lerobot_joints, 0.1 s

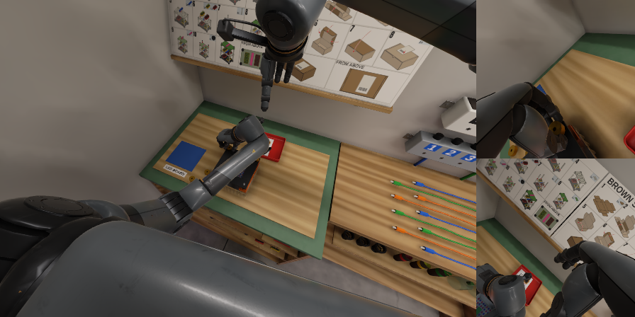R joints 96 44 -62 101 -111 94 -106, 503 49 454, 0 0 -100, 100 0 0, 96, tips 17 -13 122, 29 106 123, 6 107 125, -18 107 121. L joints 21 6 -28 82 -22 -104 99, 563 185 102, 0 -1 -100, -30 -95 1, 18, tips 17 -29 123, 25 -64 124, 6 -65 124, -14 -43 57. Torso joints 769. Base. Head 16 56. Camera 118 19 711, 54 15 -83, 28 -96 0
{"right_j1.pos": 95.7, "right_j2.pos": 43.7, "right_j3.pos": -61.7, "right_j4.pos": 100.6, "right_j5.pos": -111.0, "right_j6.pos": 93.7, "right_j7.pos": -105.5, "right_grip.pos": 100, "right_thumb_x.pos": 16.8, "right_thumb_y.pos": -12.7, "right_thumb_z.pos": 121.9, "right_index_x.pos": 29.1, "right_index_y.pos": 106.0, "right_index_z.pos": 123.5, "right_middle_x.pos": 5.6, "right_middle_y.pos": 107.0, "right_middle_z.pos": 124.6, "right_ring_x.pos": -18.0, "right_ring_y.pos": 106.8, "right_ring_z.pos": 121.1, "left_j1.pos": 20.8, "left_j2.pos": 5.5, "left_j3.pos": -28.0, "left_j4.pos": 82.0, "left_j5.pos": -21.5, "left_j6.pos": -104.4, "left_j7.pos": 98.8, "left_grip.pos": 19, "left_thumb_x.pos": 16.6, "left_thumb_y.pos": -29.3, "left_thumb_z.pos": 123.2, "left_index_x.pos": 25.0, "left_index_y.pos": -63.6, "left_index_z.pos": 123.8, "left_middle_x.pos": 5.6, "left_middle_y.pos": -65.0, "left_middle_z.pos": 124.0, "left_ring_x.pos": -13.6, "left_ring_y.pos": -43.1, "left_ring_z.pos": 56.6, "t1.pos": 768.7, "forward.pos": 0.0, "left.pos": 0.0, "turn_left.pos": 0.0, "pan.pos": 16.0, "tilt.pos": 56.0}

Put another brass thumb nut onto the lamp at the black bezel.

{"right_j1.pos": 95.9, "right_j2.pos": 43.4, "right_j3.pos": -61.7, "right_j4.pos": 100.5, "right_j5.pos": -111.0, "right_j6.pos": 93.8, "right_j7.pos": -105.4, "right_grip.pos": 100, "right_thumb_x.pos": 16.8, "right_thumb_y.pos": -12.7, "right_thumb_z.pos": 121.9, "right_index_x.pos": 29.1, "right_index_y.pos": 105.9, "right_index_z.pos": 123.5, "right_middle_x.pos": 5.6, "right_middle_y.pos": 107.0, "right_middle_z.pos": 124.6, "right_ring_x.pos": -18.0, "right_ring_y.pos": 106.8, "right_ring_z.pos": 121.1, "left_j1.pos": 15.3, "left_j2.pos": 14.3, "left_j3.pos": -32.6, "left_j4.pos": 93.2, "left_j5.pos": -16.3, "left_j6.pos": -94.2, "left_j7.pos": 83.6, "left_grip.pos": 4, "left_thumb_x.pos": 17.6, "left_thumb_y.pos": -45.3, "left_thumb_z.pos": 118.2, "left_index_x.pos": 25.1, "left_index_y.pos": -59.0, "left_index_z.pos": 122.6, "left_middle_x.pos": 5.6, "left_middle_y.pos": -56.1, "left_middle_z.pos": 120.9, "left_ring_x.pos": -13.5, "left_ring_y.pos": -43.2, "left_ring_z.pos": 56.6, "t1.pos": 768.3, "forward.pos": 0.1, "left.pos": 0.0, "turn_left.pos": 0.0, "pan.pos": 16.0, "tilt.pos": 56.0}
